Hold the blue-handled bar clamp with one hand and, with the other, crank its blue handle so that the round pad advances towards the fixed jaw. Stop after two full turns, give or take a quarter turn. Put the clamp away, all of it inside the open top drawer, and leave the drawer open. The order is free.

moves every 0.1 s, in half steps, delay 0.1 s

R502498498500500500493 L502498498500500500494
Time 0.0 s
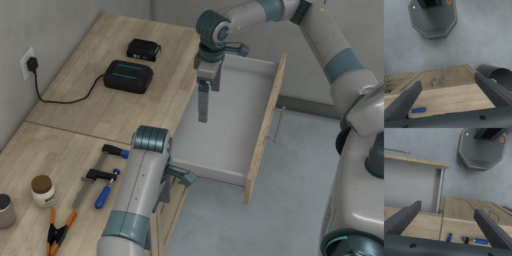C544 R519775553500600500473500404128e587720602 L486775448500600500473500404128e479720364

R482506496500510500500 L492500502506486498500
R452518492500524500485 L476502508516462494492
R414532490500542500500 L458504514526438488500
R384542486500554500490 L444506518532422480491
R368550484502564500500e392506456 L436506522534412474500
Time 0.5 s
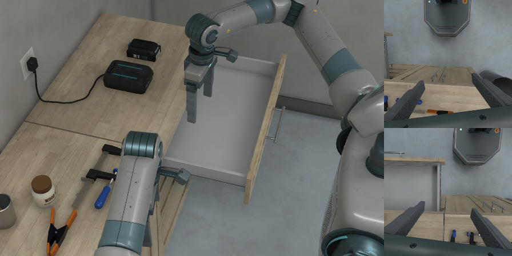C544 R510779552500600499458500409101e581721601 L482775450503599510497510401105e480723361

R362552484502568502490e388506448 L434506524536404466491
R360554486502570502500 L432502526534402460500
R360552486502570502490 L430502526534402452491
R358554486500570502500 L428502528532404444500
R358554486502570504490 L426502528530404438491e508548474
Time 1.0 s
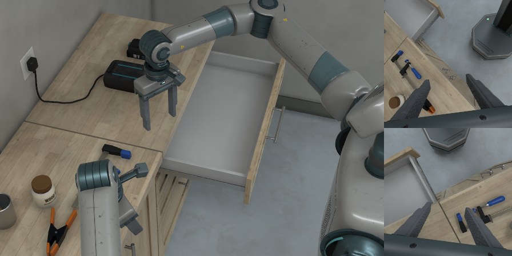C544 R480790550502600500420501440081e558723590 L467776456513591540566522428087e482733350

R356554488502570504500 L426502528528408432500
R358554488502570502490 L426498526526414426491
R366554488502566502500 L430498524524422424500
R378556488502562504500 L432498522522430422500
R392560490502558504493 L436498522520436422492
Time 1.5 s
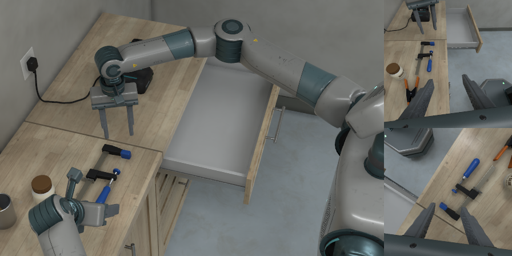C544 R450802547502600500401502487061e534730570 L451777462522571567598484485069e483743346

R408566492502554504500 L438496522518442422500
R432572494502548504496 L442496522516448422494
R460574496502542502500 L446496520514456424500
R484564500502534502500 L454496516512466436500
R496540502 L474496512508480460500
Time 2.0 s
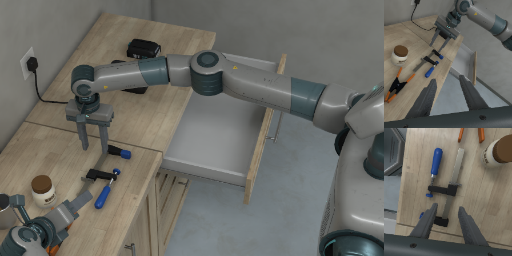C544 R433818545501600500403501523050e519740548 L437777466527547584572432515055e483753351

hold
hold
R506498500500502502500
L502498500
hold
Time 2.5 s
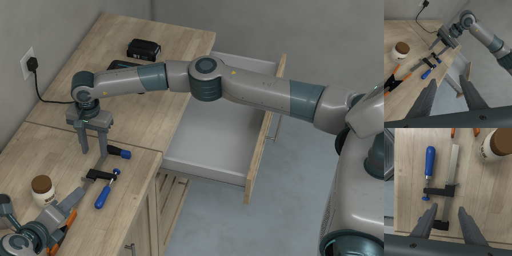C544 R433821545500600500404500529050e518743545 L435777467527541587562423517055e482755353

hold
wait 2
R506496498
R510494498 L506496500
Le498496506
L506496500
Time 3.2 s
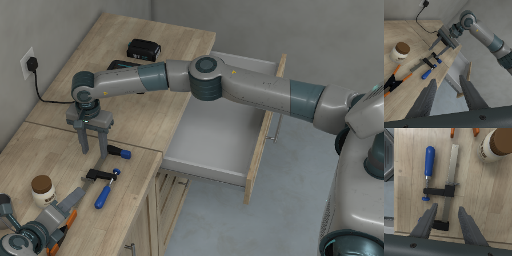C544 R433821545500600500405500530050e518743546 L435777467527541587562423517055e482755353

hold
R506498500
hold
hold
R506522500500498500500
R506548500
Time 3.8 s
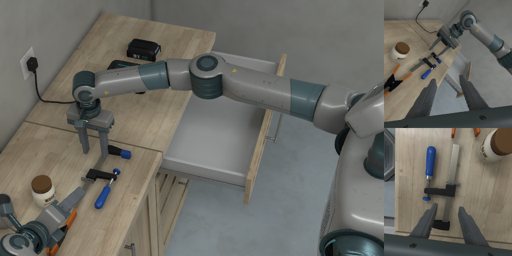C544 R433821545500600500405500530050e519743547 L435777467527541587562423517055e482755353

R506566500
R504566500
R504558500
R506546500 L504496502
R506530500
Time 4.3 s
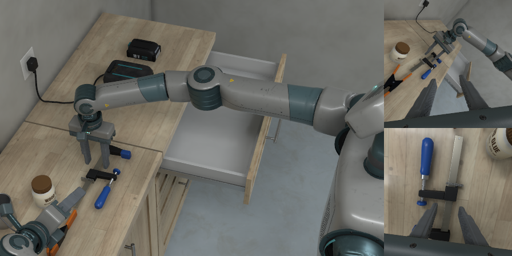C544 R433834546501600500404501529050e518750544 L435777467527541587562423517055e482755353

R506516500
hold
hold
R506498500
R506498500500500502460
R506498500500500500460
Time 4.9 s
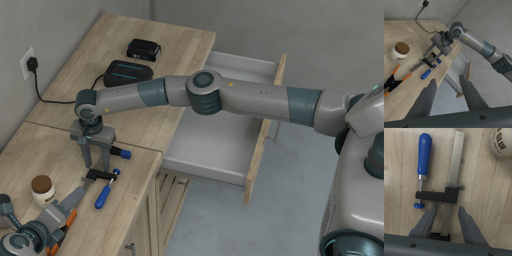C544 R433838545500600500404500529050e517753542 L435776467527541587562423517055e482754353

R506496500500500500460
R506496498500500500481
hold
hold
R506484498
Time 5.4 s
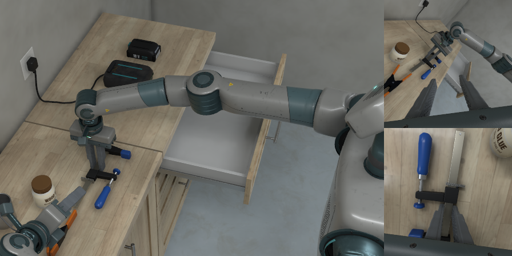C544 R433838546500600500404500529018e518753542 L435776467527541587562423517055e482754353

R506462498
R506438498496500502500 L506500506
R506422494490500502500 L510506518
R508412486482500504500 L514512530
R508410474474500508500 L514516538
